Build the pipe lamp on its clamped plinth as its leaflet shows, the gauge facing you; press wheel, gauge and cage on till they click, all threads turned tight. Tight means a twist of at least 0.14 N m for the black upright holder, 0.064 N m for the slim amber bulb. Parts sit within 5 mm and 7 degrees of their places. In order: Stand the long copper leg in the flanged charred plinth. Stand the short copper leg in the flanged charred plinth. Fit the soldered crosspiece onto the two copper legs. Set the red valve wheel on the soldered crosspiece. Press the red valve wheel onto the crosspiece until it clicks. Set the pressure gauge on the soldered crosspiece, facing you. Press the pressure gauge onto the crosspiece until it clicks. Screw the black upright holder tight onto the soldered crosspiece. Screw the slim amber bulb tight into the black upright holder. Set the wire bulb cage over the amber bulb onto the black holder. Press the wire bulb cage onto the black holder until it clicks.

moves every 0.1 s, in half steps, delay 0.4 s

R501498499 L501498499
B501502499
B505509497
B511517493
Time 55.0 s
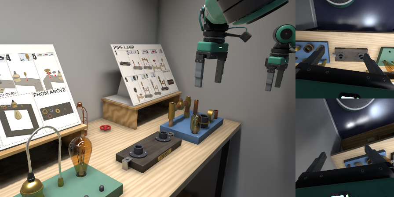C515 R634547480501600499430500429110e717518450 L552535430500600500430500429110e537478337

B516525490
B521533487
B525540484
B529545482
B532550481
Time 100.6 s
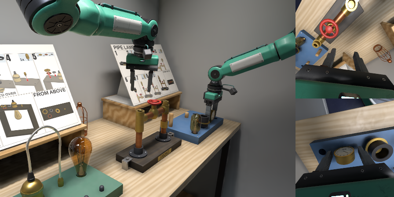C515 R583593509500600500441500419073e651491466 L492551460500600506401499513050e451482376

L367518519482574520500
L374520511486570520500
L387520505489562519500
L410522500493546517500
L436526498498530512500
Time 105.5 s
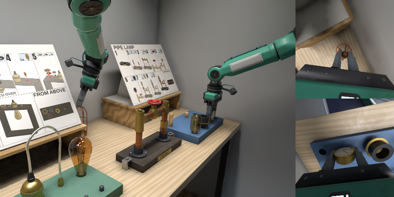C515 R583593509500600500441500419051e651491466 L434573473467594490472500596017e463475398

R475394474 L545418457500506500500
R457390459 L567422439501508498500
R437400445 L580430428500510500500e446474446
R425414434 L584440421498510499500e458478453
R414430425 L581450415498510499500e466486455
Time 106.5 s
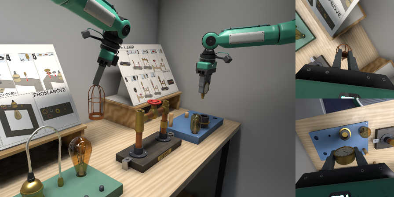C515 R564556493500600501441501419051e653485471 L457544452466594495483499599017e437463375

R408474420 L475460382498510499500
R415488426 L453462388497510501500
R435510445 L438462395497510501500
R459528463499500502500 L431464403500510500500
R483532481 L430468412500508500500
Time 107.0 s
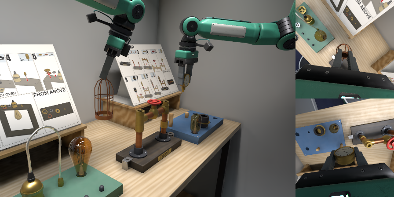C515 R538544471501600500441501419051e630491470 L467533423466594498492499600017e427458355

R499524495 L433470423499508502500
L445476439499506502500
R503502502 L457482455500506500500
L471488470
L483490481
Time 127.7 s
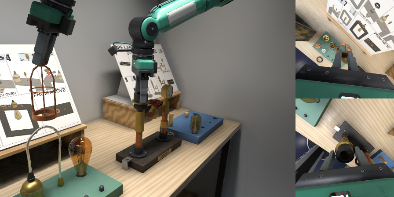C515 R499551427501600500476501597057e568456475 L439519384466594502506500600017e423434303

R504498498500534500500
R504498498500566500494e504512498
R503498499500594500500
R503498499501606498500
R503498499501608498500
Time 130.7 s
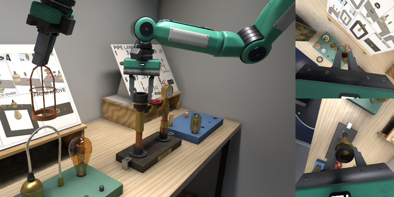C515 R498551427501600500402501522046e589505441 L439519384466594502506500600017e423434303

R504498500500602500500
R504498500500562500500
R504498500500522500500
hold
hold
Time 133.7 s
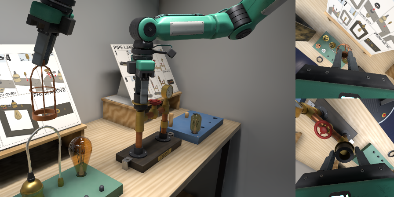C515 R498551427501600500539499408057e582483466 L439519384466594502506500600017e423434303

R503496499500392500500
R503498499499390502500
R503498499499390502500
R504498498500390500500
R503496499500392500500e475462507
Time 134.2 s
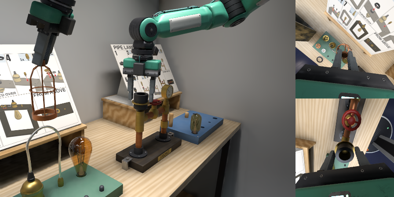C515 R499551427501600500600499497057e575470472 L439519384466594502506500600017e423434303

R503498499500392500500
R503498499500390500500
R504498498498390499500
R503498499497398501500
R503498499499438502500
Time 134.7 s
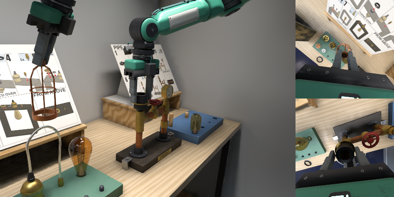C515 R499551427501600500553499585057e570461474 L439519384466594502506500600017e423434303

R503498499500478500500
hold
hold
R503498499500502500485
R503498499500504500500
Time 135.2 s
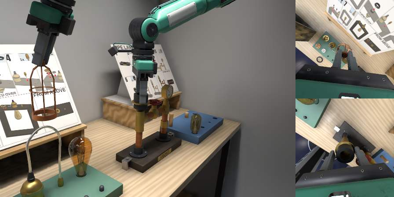C515 R498551427501600499477501597057e568456475 L439519384466594502506500600017e423434303

R503498499500516500500
R503498499502534501500
R503498499502566501494e505512499
R503498499500594500500
R503498499500608500500
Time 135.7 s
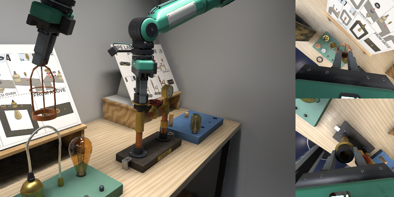C515 R498551427502600499477501597046e568456475 L439519384466594502506500600017e423434303

R504498500500610500500
R503498499503608499500
R503498499503608499500e510528490
R503498499501610498500
R503498499501610498500
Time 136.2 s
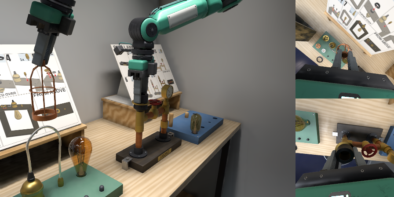C515 R498551427501600499552500585046e572463474 L439519384466594502506500600017e423434303

R504498498501610498500
R504498498501608498500e513532485
R504498498501608498500
R503498499501610498500
R503498499500610500500
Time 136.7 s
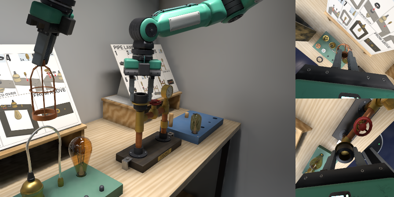C515 R498551427501600499600499498046e577473471 L439519384466594502506500600017e423434303

R503498499500610500500e515534478
R504498498500610500500
R503498499500608500500
R503498499500608500500
R503498499500610500500e513536468
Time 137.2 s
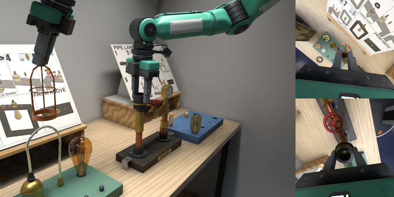C515 R498551427501600500558499418046e581481467 L439519384466594502506500600017e423434303

R503498499500610500500
R503498499499608502500
R504498500500608500500
R504498500500610500500e510534455
R503498499500610500500
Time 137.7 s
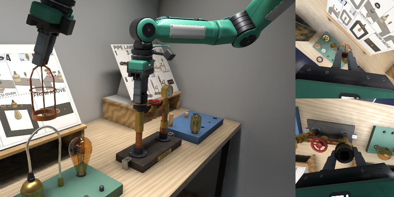C515 R498551427501600500459500409046e585491459 L439519384466594502506500600017e423434303

R503498499502608501500
R503498499502608501500e506532446
R504498500500604500500
R504498500500578500500
R503498499502546501500
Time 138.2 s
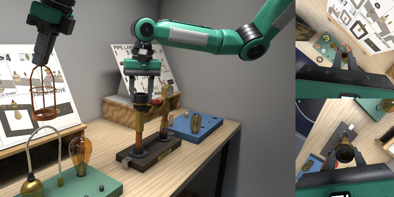C515 R498551427502600499400502500046e589504444 L439519384466594502506500600017e423434303

R504498500502532501500e498506487
R504498500500532500500
R503498502500532500500
R504498500500530500500
R505498499501522498500
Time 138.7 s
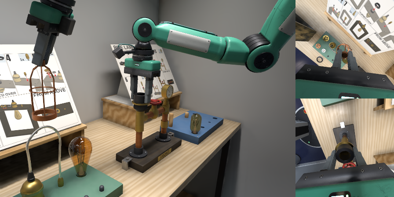C515 R498552427501600500425501566046e590509434 L439519384466594502506500600017e423434303

R504498500501514498500
R503498499500498500500
hold
hold
hold
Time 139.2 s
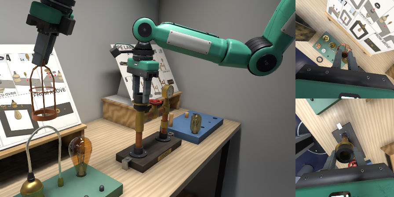C515 R498551427501600500443500582046e590510429 L439519384466594502506500600017e423434303

hold
R502498501501500503522
R502496501
R504484500
R505470499500498500500
R511452501500494500500
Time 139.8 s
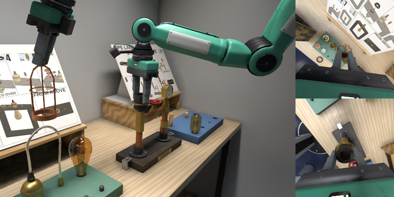C515 R499552427501600500442501582046e590510430 L439519384466594502506500600017e423434303

R523442504500486500500
R552454514500466500500e534496545
R582476526500446500500e567496564
R606500540502432501500e596492573
R616518547502424501500e614482579
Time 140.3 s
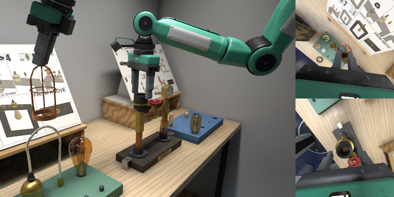C515 R500544427500600500440500580068e591510432 L439519384466594502506500600017e423434303

R613530555501420498500e616472580
R606538565501420498500e611460575
R595542575501420498500
R588544584500420500500
R578552588498422499500
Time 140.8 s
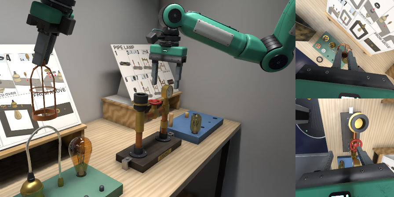C515 R521541436499600501409499541068e611508447 L439519384466594502506500600017e423434303

R566562590501422498500
R555576585501420498500
R545586574500422500500
R533594556502426501500e502482517
R520596537502434501500
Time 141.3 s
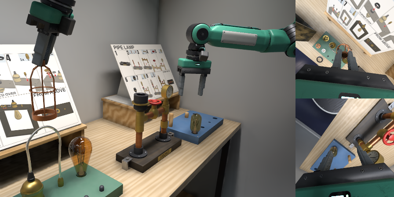C515 R548555459499600500408500460068e642492467 L439519384466594502506500600017e423434303

R511584518502456501500
R504566505502478501500
R503544499
R501524498500498500500
R503510499
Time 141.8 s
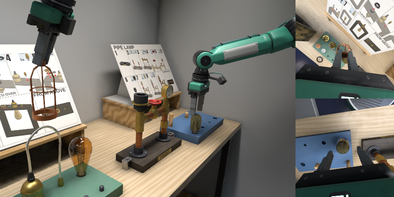C515 R557580476499600500453500412068e642489470 L439519384466594502506500600017e423434303

R503502499
hold
hold
R503498499500502500472
hold
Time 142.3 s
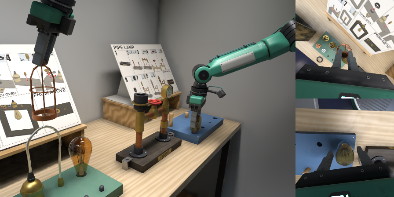C515 R557589476499600500459500409068e640492468 L439519384466594502506500600017e423434302

hold
R503496499
R503486499500498500500
R501468498500498500496
R503438499502494501500
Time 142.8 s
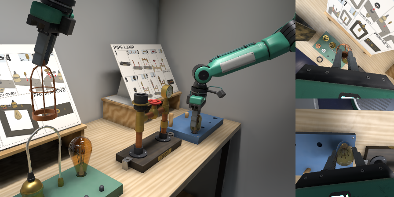C515 R557589476499600500458500409044e640492468 L439519384466594502506500600017e423434302

R503412499500486500500
R499390493500462500500e517450539
R493376480500438500500e510440547
R485378462500428500500
R474386444501426498500
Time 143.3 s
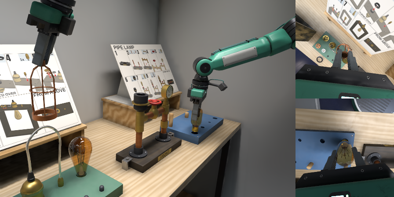C515 R557579476499600501462500408044e642489470 L439519384466594502506500600017e423434303

R462400425501426498500
R449412411499426497500
R439428405499426497500
R429438407500426500500
R419446412500426500500e377486510
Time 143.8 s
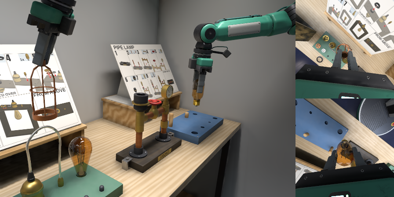C515 R551545464498600500527501404044e641475482 L439519384466594502506500600017e423434303

R410450419500426500500e365478503
R400454429500428500500
R395458438500428500500
R395468450500432500500
R401482460500438500500
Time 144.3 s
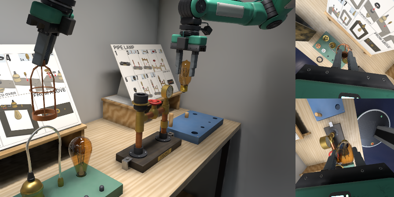C515 R532530442499600500579500439044e619472485 L439519384466594502506500600017e423434303

R423506470501450503500
R449526480501464503500
R477528492501482503500
R496522500
R503512502500500500500
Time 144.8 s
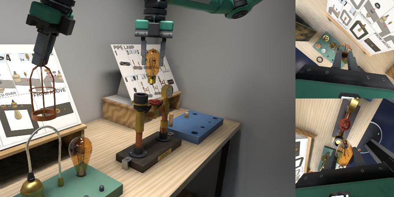C515 R502523427501600499600499502044e580464478 L438519384466594502506500600017e423434303

hold
hold
hold
R504500498
R504504498
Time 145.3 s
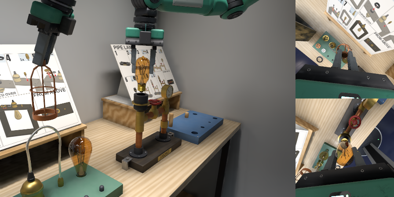C515 R499529426501600500600499510044e577466476 L439519384466594502506500600017e423434303

R504506498
R503506499
R503506499
R503508499
R503508499
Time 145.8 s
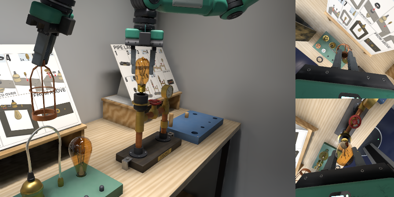C515 R499530426501600500600499510044e577466475 L439519384466594502506500600017e423434303

R503508499
R503510499
R503510499
R503508499499502502500
R503504499499514502500
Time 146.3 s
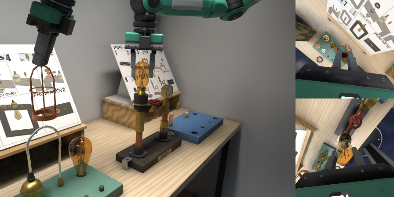C515 R499532426501600499600499510044e577468475 L439519384466594502506500600017e423434303

R503500499500532500500
R501500498500564500500
R500502500500594500500
R500500500500608500500
R502500501500612500500
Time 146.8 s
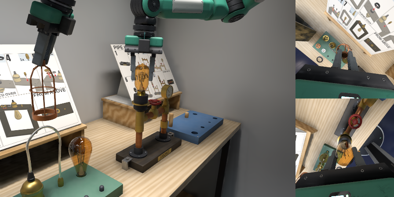C515 R498534426500600499600500498044e578470474 L439519384466594502506500600017e423434303

R502500501498614499500e508538474
R502500501498612499500
R503500502498612499500
R504500500498612499500
R504500500498612499500
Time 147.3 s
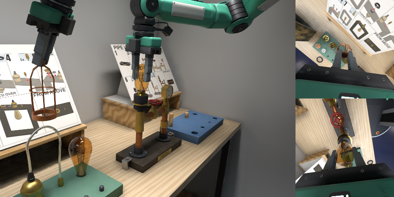C515 R498534426500600500562500422044e581478469 L439519384466594502506500600017e423434303

R504500500497612501500
R504500500497612501500
R504500500497612501500e508538454
R504500500497612501500
R505500499497610501500
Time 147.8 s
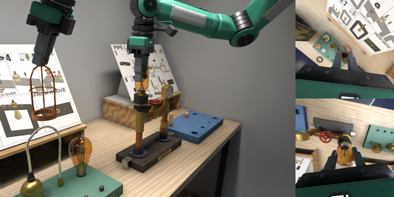C515 R498535427500600500451500413044e585492458 L439519384466594502506500600017e423434303

R505500499499610502500
R505500499499612502500e503534437
R505500499499612502500
R505500499499612502500
R505500496500612500500e494526425
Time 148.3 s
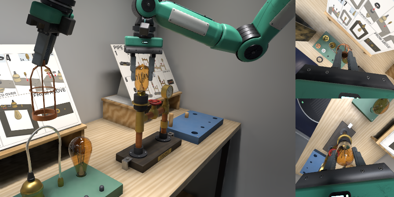C515 R499535427501600500400501500044e587503443 L439519384466594502506500600017e423434303

R505500496500606500500e494516441
R504500498499568502500
R503500499500526500500
R503500499500504500500
hold
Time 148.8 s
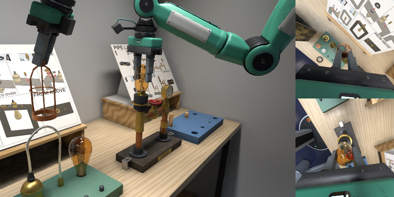C515 R499535427501600500442501582044e587510427 L439519384466594502506500600017e423434303

R503500499500498500511
Re499498513
Re500496521
R503498499500486500500
R503496499499468502500e502486540
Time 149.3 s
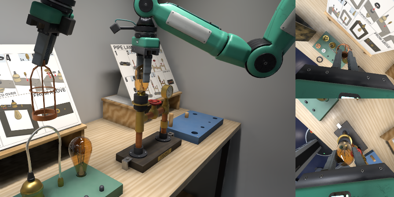C515 R499535427501600499460501592054e586511422 L439519384466594502506500600017e423434303

R503496499499434502500
R500498500502402501500e500472573
R501498498502388501500
R501498498500384500500
R501498498498384499500e491458568
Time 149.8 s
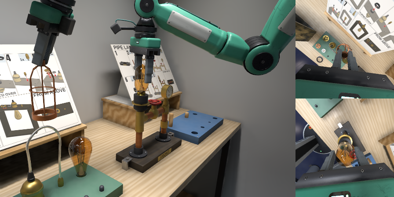C515 R499535427500600499444501583055e587510428 L439519384466594502506500600017e423434303

R501498498500386500500
R500498500499386502500
R501498498497384501500
R503498499500384500500e486450552
R503498499500386500500
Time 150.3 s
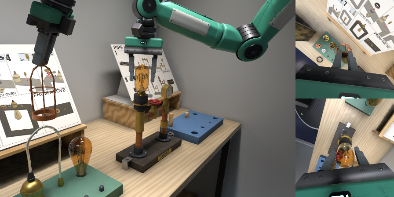C515 R499535427501600500402501481055e586499451 L439519384466594502506500600017e423434303

R503496499500386500500
R503498499500386500500
R504498498500386500500
R505498499500384500500
R503496499500384500500
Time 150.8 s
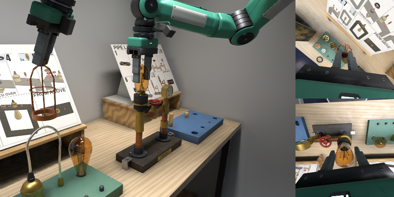C515 R498535427501600500462500407055e584488462 L439519384466594502506500600017e423434303

R503496499499384502500
R503498499499386502500
R503498499502386501500
R503498499502384501500
R504498498500384500500
